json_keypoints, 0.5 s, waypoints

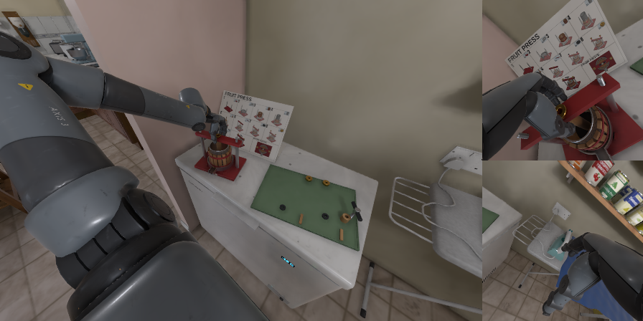R 467 -413 364, 0 0 -100, 100 0 0, 96, tips 17 -13 122, 29 106 123, 6 107 125, -18 107 121. L 490 526 177, 0 -2 -100, -96 -29 0, 45, tips 16 -15 124, 26 -77 125, 6 -77 125, -15 -77 121. Base. Head 42 43. Camera 112 55 592, 54 48 -69, 67 -75 0
{"right": {"points": [466.6, -413.5, 484.2, 408.6, -413.4, 364.3, 524.6, -413.4, 364.2], "thumb": [16.8, -12.7, 121.9], "index": [29.1, 106.0, 123.5], "middle": [5.6, 107.0, 124.6], "ring": [-18.0, 106.8, 121.1]}, "left": {"points": [490.1, 527.8, 297.1, 459.0, 516.3, 177.2, 521.6, 535.2, 177.0], "thumb": [16.3, -15.2, 123.6], "index": [26.3, -77.5, 125.3], "middle": [5.6, -76.7, 124.7], "ring": [-15.2, -76.6, 121.1]}, "base": [0.0, 0.0, 0.000], "head": [0.728, 0.756]}

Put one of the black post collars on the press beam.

{"right": {"points": [466.6, -413.6, 484.4, 408.6, -413.6, 364.4, 524.6, -413.6, 364.4]}, "left": {"points": [489.5, 527.6, 321.1, 458.7, 516.2, 201.2, 520.5, 534.8, 201.0], "thumb": [16.4, -15.6, 123.6], "index": [26.6, -77.9, 125.3], "middle": [5.6, -76.2, 124.7], "ring": [-15.6, -76.8, 121.1]}}
